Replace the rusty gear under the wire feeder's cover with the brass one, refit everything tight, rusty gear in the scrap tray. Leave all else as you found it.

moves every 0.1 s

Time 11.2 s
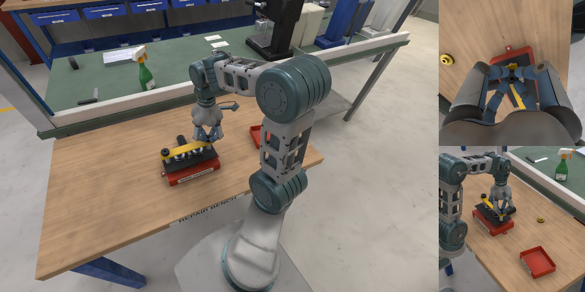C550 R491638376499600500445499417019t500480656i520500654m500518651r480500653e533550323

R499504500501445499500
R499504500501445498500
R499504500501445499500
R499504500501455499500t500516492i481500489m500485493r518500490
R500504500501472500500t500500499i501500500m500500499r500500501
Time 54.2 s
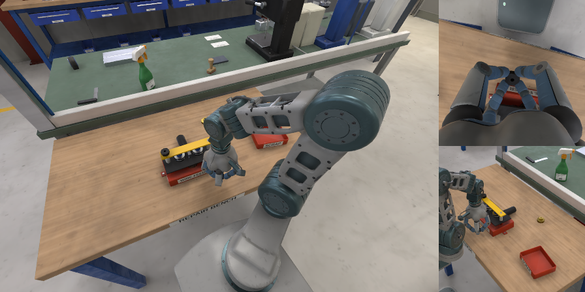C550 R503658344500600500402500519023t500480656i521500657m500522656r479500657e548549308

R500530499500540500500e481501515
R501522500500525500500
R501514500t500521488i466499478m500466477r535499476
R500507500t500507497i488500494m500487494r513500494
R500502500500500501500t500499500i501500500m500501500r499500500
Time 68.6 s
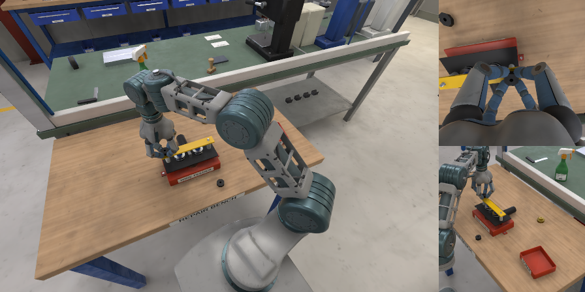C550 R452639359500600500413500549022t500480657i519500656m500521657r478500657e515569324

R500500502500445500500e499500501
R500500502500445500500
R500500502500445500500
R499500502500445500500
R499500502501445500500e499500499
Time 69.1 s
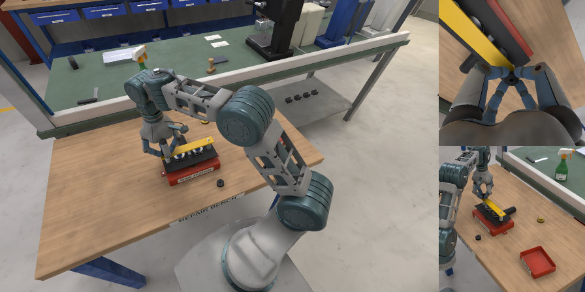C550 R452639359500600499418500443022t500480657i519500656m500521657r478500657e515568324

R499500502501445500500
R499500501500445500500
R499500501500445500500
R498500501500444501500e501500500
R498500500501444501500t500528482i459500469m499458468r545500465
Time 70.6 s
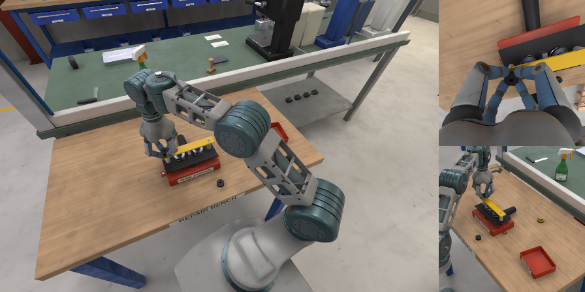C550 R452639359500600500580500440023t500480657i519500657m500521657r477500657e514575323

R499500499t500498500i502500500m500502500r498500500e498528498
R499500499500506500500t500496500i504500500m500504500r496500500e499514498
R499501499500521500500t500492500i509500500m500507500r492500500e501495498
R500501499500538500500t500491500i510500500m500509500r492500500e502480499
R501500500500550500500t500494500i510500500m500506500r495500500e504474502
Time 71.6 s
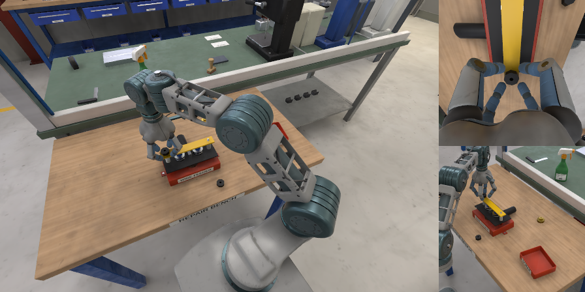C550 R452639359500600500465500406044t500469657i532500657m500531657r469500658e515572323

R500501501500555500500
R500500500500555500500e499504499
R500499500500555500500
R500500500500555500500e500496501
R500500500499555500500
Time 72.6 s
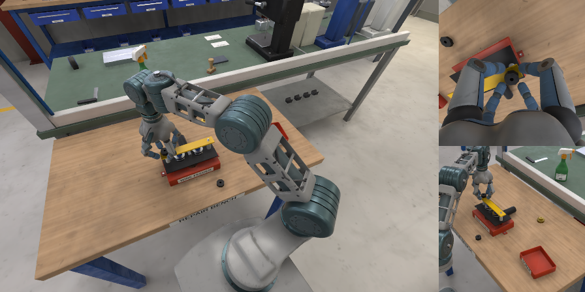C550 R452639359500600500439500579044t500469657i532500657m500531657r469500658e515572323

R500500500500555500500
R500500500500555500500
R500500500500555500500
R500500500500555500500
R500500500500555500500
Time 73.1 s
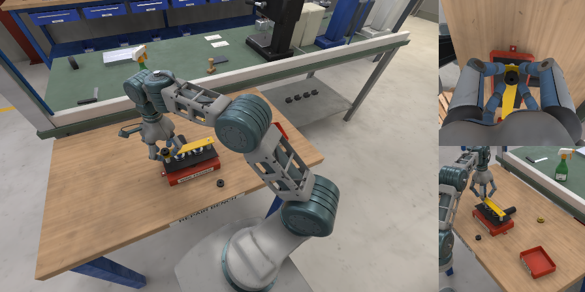C550 R452639359501600500535500594044t500469657i532500657m500531657r469500658e514572323

R500500500500556500500e501504499
R500500500501556500500t500504501i496500501m500496501r505500500
R500500500501555500500e501495499
R500500499500548500500t500505500i496500500m500496500r505500500
R500499500500531501500t500506500i494500500m500494500r505500500
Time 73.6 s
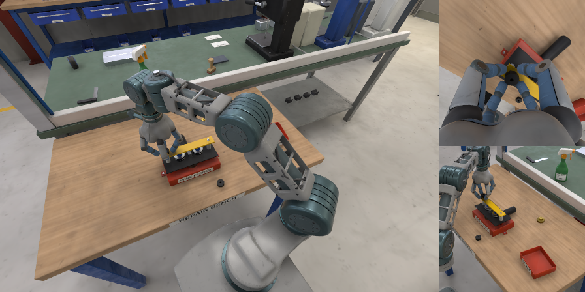C550 R452639359500600500596500527036t500473658i528500658m500528658r473500658e515571323

R500499500500514500500t500506500i494500500m500494500r505500500
R500500500500505500500t500505500r505500500
Ri495500500m500494500r505500500
Rt500500499i494500500m500499500r501500500
Rt500505498i493500497m500493497r507500497
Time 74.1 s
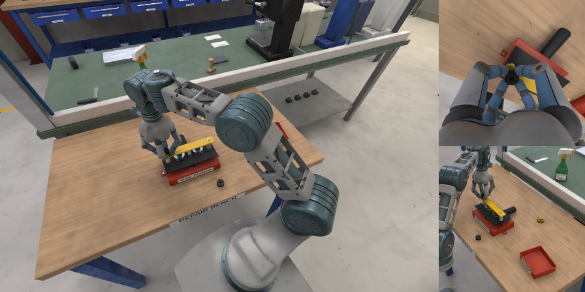C550 R452638359500600500598500519027t500477658i522500659m500523659r477500658e515571323

R500501500500497500500t500518491i476500486m500475486r524500486
R500501500500490500500t500528484i462500473m500461473r539500473
R500500500500478500500t500524487i466500478m500466478r535500478
R500499500500462500500t500522487i468500479m500467479r533500479
R500499500500450500500t500525485i464500475m500463475r536500475e500500500
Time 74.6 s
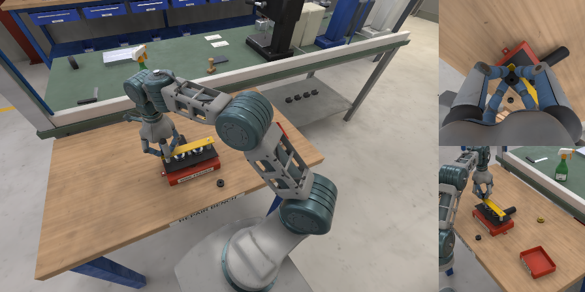C550 R452639359500600500587500549023t500480657i521500657m500521657r479500657e515570324

R500499500500445500500t500528483i461500471m500460471r540500471
R501499500500445500500t500530481i458500467m500457467r543500467
R501499500500445500500e501497500
R500499500500445500500
R500499501500445500500
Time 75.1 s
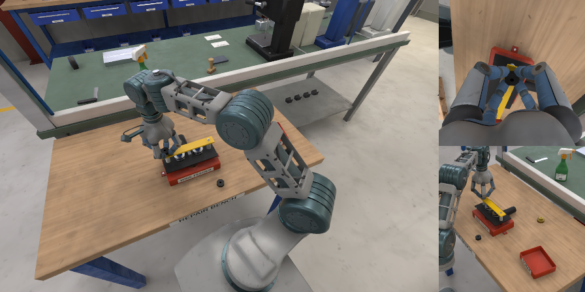C550 R452639359500600500494500600022t500480657i520500657m500521657r479500657e515569324

R500499501500444500500e500499501
R500499501500444500500
R500499501500445500500
R500499501500445500500e500499501
R500499501500445500500
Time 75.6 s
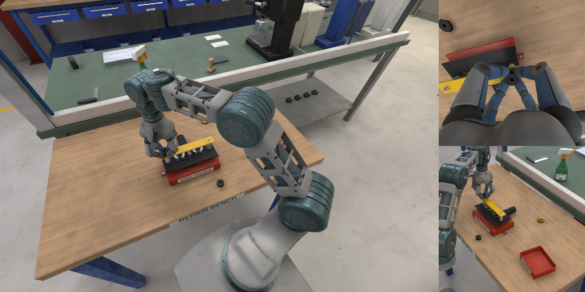C550 R452639359500600500412500547022t500480657i520500657m500521657r479500657e515568324

R500499501500445500500
R500499501500445500500
R500499501500445500500e499500501
R500499500500445500500
R500499500501445500500
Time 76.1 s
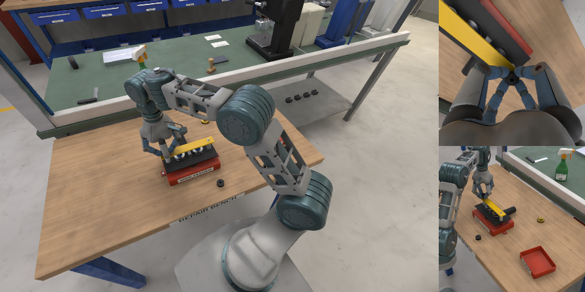C550 R452639359500600499413500450022t500480657i520500657m500521657r479500657e515567325

R499499500501445500500
R499499500500445500500e499499501
R500499500500444500500
R500499500500444500500
R500499500500445500500e500500500
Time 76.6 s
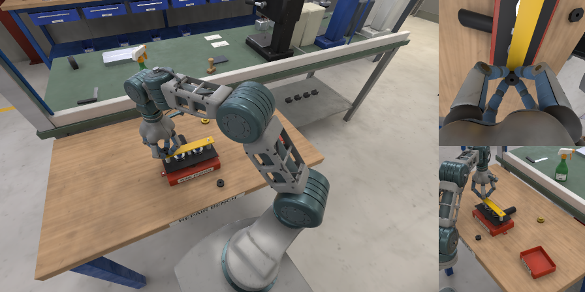C550 R452639359500600499497499400022t500480657i520500657m500521657r479500657e515566325

R500499500500445500500
R500499500501445500500
R500499500501445500500
R500499500500453500500e500502499
R500499500500474500500e500510497
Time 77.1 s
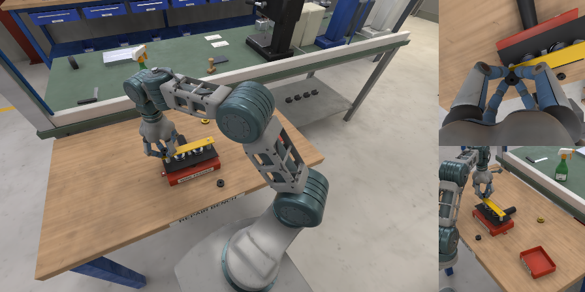C550 R452639359500600500574500433022t500480657i520500657m500521657r479500657e515566325

R500499500500492500500e499515496
Rt500528483i459500468m499458468r542500469e498517496
Rt500523487i465500476m499464476r536500476e499517495
R500499500500499501500t500516492i475500485m499474486r525500486e499517497
R499499500500496501500t500506498i491500496m500491496r509500496e497523497
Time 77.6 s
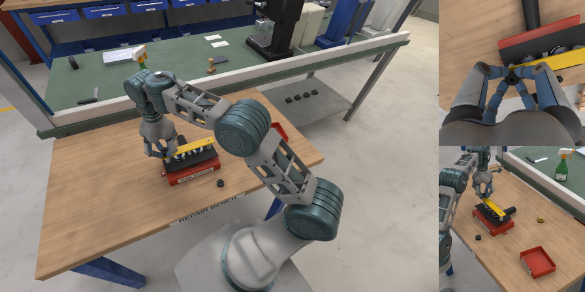C550 R452639359500600500580500440023t500480657i521500657m500522657r479500657e514574323

R499499500500495500500t500499500i501500500m500501500r499500500
R500500500500503500500t500497500i503500500m500503500r497500500
R500500500500515500500t500495499i504500499m500504499r495500499
R500500499500532500500t500491499i509500499m500508499r491500499
R500500500500547500500t500492500i508500500r492500500e502489501
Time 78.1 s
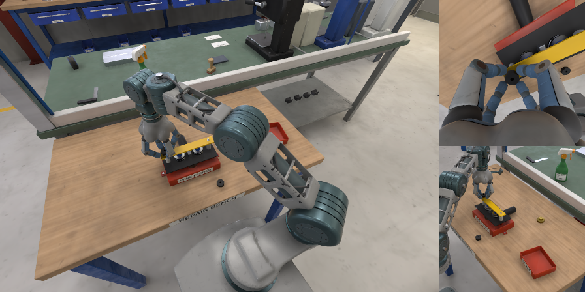C550 R452638359500600500558500419037t500472656i528500657m500528657r472500657e514578322

R500500501500554500500t500495501r495500501e504480503
R501500500500555500500e503479504
R500500500500555500500
R500500500500555500500
R500500500500555500500m500500501
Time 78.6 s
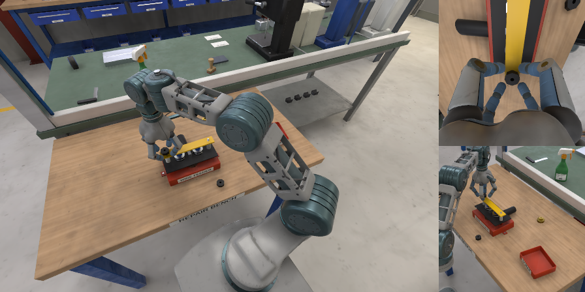C550 R452638359500600500462500408044t500469657i531500657m500532657r468500658e515571323

R500500500500555500500e499503499
R500500500500555500500
R500500499499555500500
R500500500499555500500
R500500501500555500500
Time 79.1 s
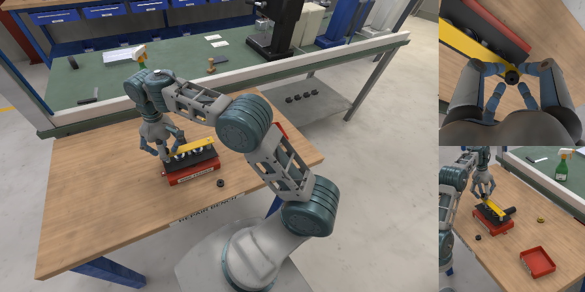C550 R452638359500600500401500484044t500469657i531500657m500532658r468500658e515571323

R500500500500555500500
R500500499500555500500
R500500500500555500500
R500500500500555500500e499504499
R500500500500556500500
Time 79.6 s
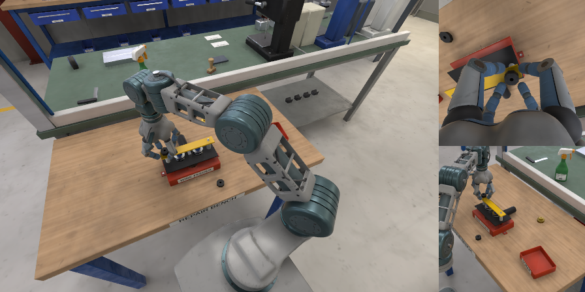C550 R452639359500600500434500575044t500469657i531500657m500532658r468500658e515572323

R501500500500556500500e501497501
R500500501500555500500
R500500501500555501500
R500499500500555501500
R500499499500555500500e500503499
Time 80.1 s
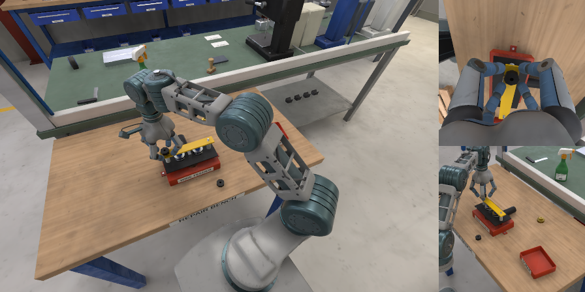C550 R452638359500600500530500595044t500469657i531500657m500532658r468500658e515571323

R500500500500555500500
R500501500500555500500t500505500i496500500m500494500r506500500
R500500500500555500500
R500500500500552500500t500505500i495500500m500494500
R500500500500536500500t500505500i495500500m500494500r506500500
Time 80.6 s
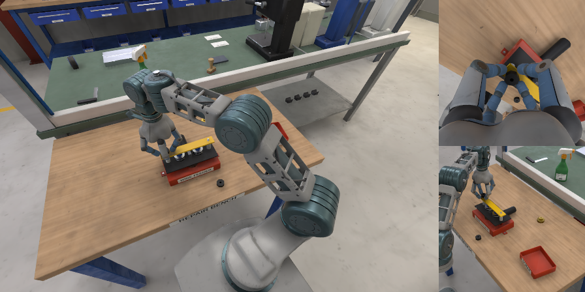C550 R452638359500600500593500536034t500473657i528500657m500527658r473500658e515572323

R500499500500519500500t500505500i496500500m500494500r506500500
R500500500500507500500t500505500i495500500m500494500r506500500
R500500500t500505500i495500500m500499499r503500500
Rt500500499m500499499r500500499
R500500500500500500500t500507497i492500496m500488495r511500495
Rt500518490i475500486m500470484r529500484
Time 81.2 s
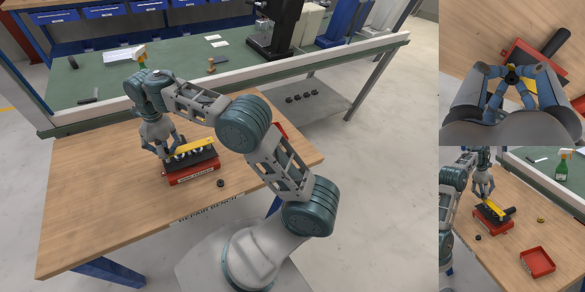C550 R452638359500600500598500519025t500478657i522500657m500522658r478500658e515572323

R500500500500499500500t500524487i468500479m500464478r536500478
R500500500500492500500
R500499500500483501500
R500499500500467501500t500522488
R500499500500453500500
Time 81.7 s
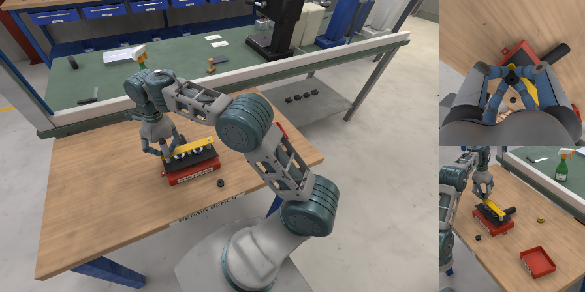C550 R452638359500600500585500553023t500479657i521500657m500521657r479500657e515571323

R500499500500446500500t500525486i465500477m500462475r537500475
R500499500500445500500t500528483i462500472m500458470r541500470
R500499500500445500500t500530481i458500469m500455466r544500466
R500499500500444500500i458500468e500499500
R500499500500444500500
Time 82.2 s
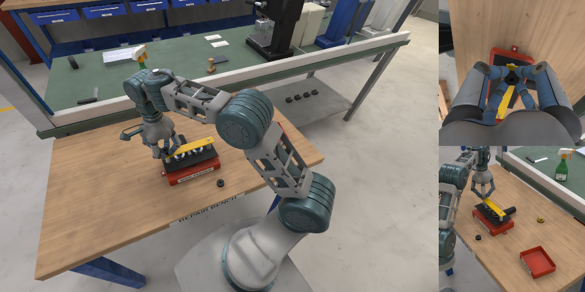C550 R452638359500600500500500600022t500479657i521500657m500521657r480500657e515569324

R500499500500445500500i459500468
R500499500500445500500e500499500
R500499500499445500500
R500499500499445500500
R500499500500444500500
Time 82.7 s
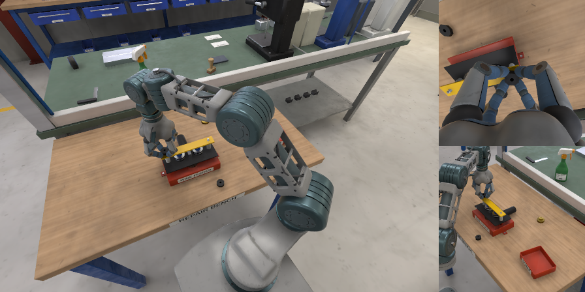C550 R452638359500600500415500553022t500479657i521500656m500520657r480500657e515568324

R500499500500445500500e500499500
R500499500500445500500
R500499500500445500500
R500499500500445500500e499500501
R500499500500445499500
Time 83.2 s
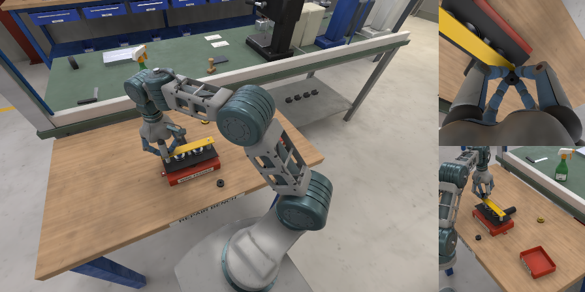C550 R452639359500600500410500456022t500479657i521500656m500521657r480500657e515567324

R500499500500445500500
R500499500500445500500
R500499500500444500500
R500499500500444499500e499500500
R500499500501445500500
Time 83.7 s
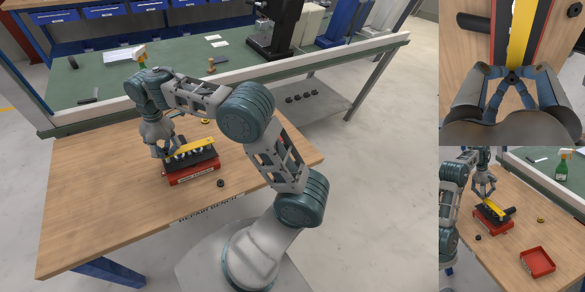C550 R452638359500600500491500400022t500479657i521500656m500521657r480500657e515566325

R500499500501445500500
R500499500500445500500e500499500
R500499500500445500500
R500499500500449500500
R500499500500467500500e499506499
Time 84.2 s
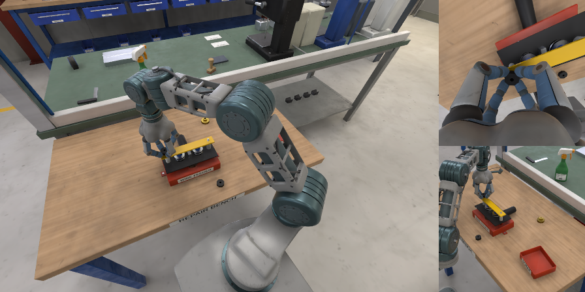C550 R452638359500600499576499435022t500479657i521500656m500521657r480500657e515565325

Re501515495
R500499500501498500500e498517494
Re498515494
Rt500528482i460500470m499457468r542500468e498515495
R499499500500498501500t500514493i479500488m500477488r523500488e498520497
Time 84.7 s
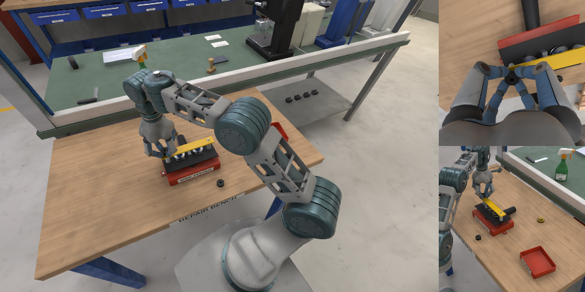C550 R452638359501600500579499439022t500479657i521500656m500521657r479500657e514573323

R499499500500494501500t500499500i501500500m500501500r499500500e497528497
R500499500500498500500t500498500i502500500m500502500r498500500
R500500500500509500500t500496500i504500500m500504500r496500500
R500500501500526500500t500492500i508500500m500509499r491500499
R500500500500543500500t500491500i509500500m500510499r490500499e503486501
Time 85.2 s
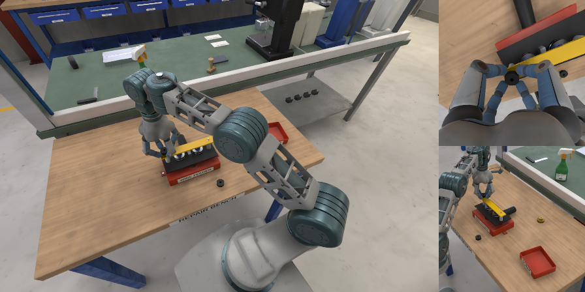C550 R452638359500600500564500423036t500472657i527500657m500527658r473500657e514579322

R500500500500552500500t500494501i506500501m500507500r493500500e503476504
R500500501500555500500m500502500r497500500e504475504
R501500500500555500500
R500500499500555500500r501500500
R500500499500555500500
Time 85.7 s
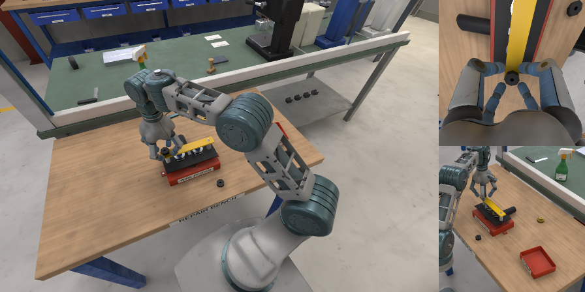C550 R452638359500600500469500405044t500468658i532500658m500531657r468500657e515571323

R500500500500555500500e499504499
R500500500500555500500
R500499500500555500500
R500499500500555500500
R500500500499555500500
